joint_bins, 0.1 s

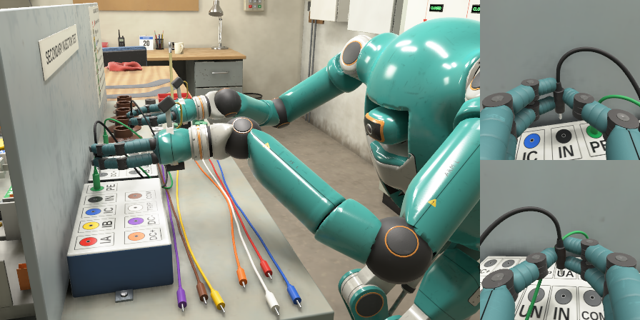R joints 51 52 -21 116 -4 -49 148, 677 -224 922, 99 12 -11, 12 -99 -2, 5, tips 0 -11 145, 12 11 147, -12 11 147. L joints 70 34 -31 102 -13 -57 139, 731 100 952, 99 -10 -8, -11 -99 -12, 4, tips 0 10 144, 12 -11 145, -12 -11 146. Torso joints 366. Base. Camera 667 805 1189, -22 -91 -34, -97 23 1

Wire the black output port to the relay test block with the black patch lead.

124 123 130 126 125 131 124 0 128 128 128 128 128 128 128 128 128 125 126 127 124 122 133 132 0 128 128 128 128 128 128 128 128 128 128 128 128 128
